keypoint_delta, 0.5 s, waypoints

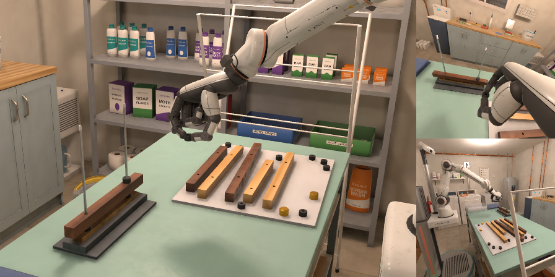R -39 446 1196, -20 94 -27, -80 0 59, 6, tips 25 46 154, 25 85 156, 9 64 89, -14 61 80, -32 59 73. Base. Camera 664, 1 34 94, 100 -2 0

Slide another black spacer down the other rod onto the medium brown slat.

R323430425514499497519499481t501507498i501493497m500500500r499500500l501500501 B500500500
